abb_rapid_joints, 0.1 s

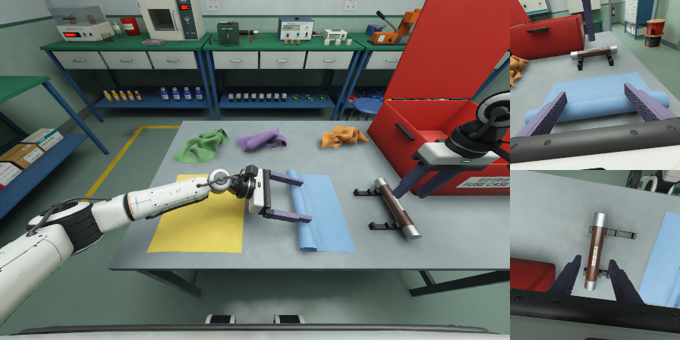R joints 79 77 -78 100 -92 92 -157, 422 -441 897, 0 0 -100, 0 100 0, 56. L joints 53 25 -80 89 -63 30 -67, 431 -146 849, -1 -94 -34, -100 1 0, 118. Torso joints 333. Base. Head 0 48. Camera 149 0 1300, 67 0 -74, 0 -100 0
T_ROB_R: MoveAbsJ [79.4,76.8,-77.8,100.2,-92.2,92.4,-156.9], vmax, fine, tool0;
T_ROB_R: g_MoveTo 56.4;
T_ROB_L: MoveAbsJ [52.8,24.6,-79.6,88.7,-62.5,29.9,-67.2], vmax, fine, tool0;
T_ROB_L: g_MoveTo 118.5;
Set_torso [332.6];
Set_base [0.0,0.0,0.0];
Set_head [-0.1,48.1];

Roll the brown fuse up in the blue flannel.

T_ROB_L: MoveAbsJ [52.5,24.2,-79.6,88.2,-62.5,29.9,-67.4], vmax, fine, tool0;
